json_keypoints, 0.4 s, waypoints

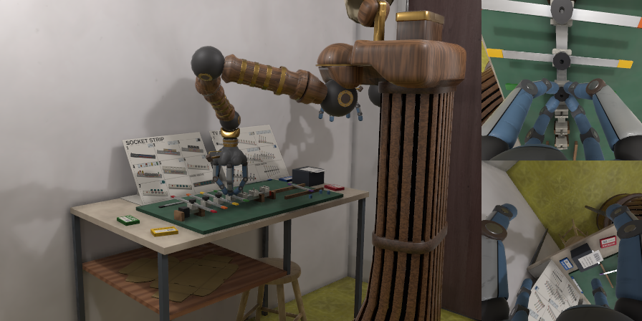R 450 -677 318, 0 0 -100, 0 100 0, 195, tips 0 -110 179, 109 0 179, 0 109 179, -109 0 179. L 548 199 87, 0 0 -100, 86 51 0, 20, tips 0 19 179, 19 -2 179, -2 -21 179, -20 2 178. Base. Camera -612 1918 573, 53 -83 -17, -84 -54 0
{"right": {"points": [450.5, -677.7, 437.9, 450.2, -785.2, 317.7, 450.4, -569.8, 318.1], "thumb": [0.0, -109.6, 178.9], "index": [109.4, 0.0, 179.0], "middle": [0.0, 109.4, 179.0], "ring": [-109.4, 0.0, 179.0]}, "left": {"points": [548.3, 198.5, 207.2, 565.4, 209.0, 87.2, 530.9, 188.7, 87.2], "thumb": [0.0, 18.8, 179.0], "index": [19.3, -1.6, 178.7], "middle": [-1.7, -20.8, 178.6], "ring": [-20.4, 1.5, 178.4]}, "base": [0.0, 0.0, 0.000]}

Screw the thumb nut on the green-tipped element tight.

{"right": {"points": [450.4, -677.7, 437.9, 450.3, -785.3, 317.8, 450.4, -569.9, 318.1]}, "left": {"points": [547.6, 198.7, 207.7, 560.2, 197.1, 87.7, 534.7, 201.3, 87.7], "thumb": [0.0, 5.2, 171.7], "index": [1.4, 2.3, 168.1], "middle": [3.0, -1.4, 167.2], "ring": [-1.5, -1.2, 167.6]}}
